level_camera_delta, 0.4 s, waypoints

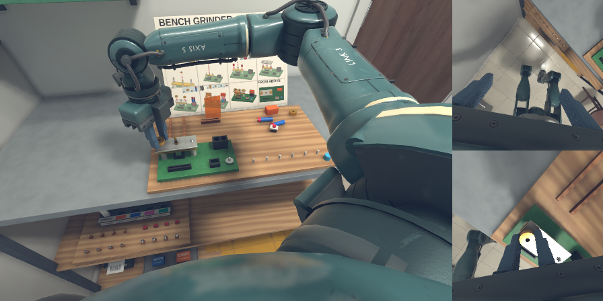R -165 345 374, 0 100 0, 43 0 90, 24. L -360 101 68, 0 100 0, 76 0 65, 110. Base. Head -40 46. Camera 441, 0 72 70, 100 0 0

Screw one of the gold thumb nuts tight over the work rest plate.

R500501500500520500476 L500500500 B500500500
